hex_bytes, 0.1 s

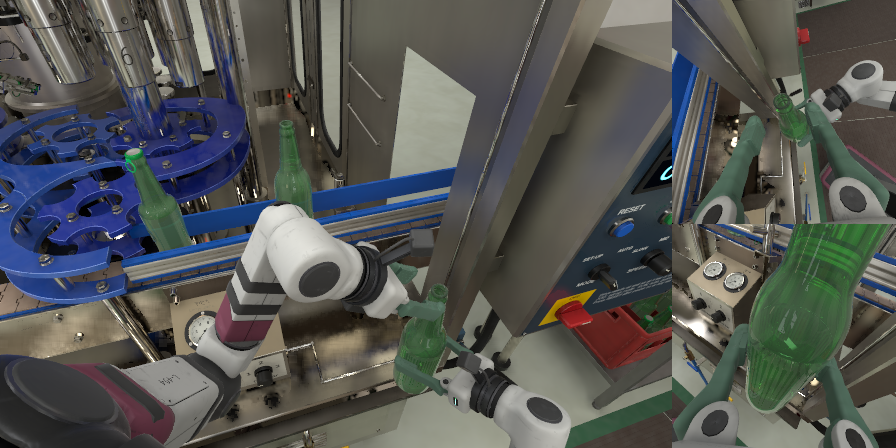R 152 609 316, -65 29 71, 74 0 67, 78. L 116 411 299, 69 66 30, 40 0 -92, 52. Head 29 43. Camera 1591, 0 68 73, 100 0 0

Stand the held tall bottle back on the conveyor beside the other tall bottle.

8008008008008008005068048008A88078058097AE800800
